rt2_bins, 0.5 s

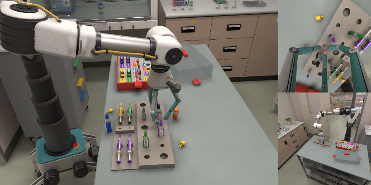R 422 -583 63, 0 0 -100, -96 30 0, 28, tips 0 -20 199, 17 10 200, -18 10 200. Base. Camera 151 -1183 629, 26 78 -57, 94 -34 -4

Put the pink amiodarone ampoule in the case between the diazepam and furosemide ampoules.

0 128 128 122 128 128 128 219 128 130 128 126 126 128 130 127 128 128 128 128
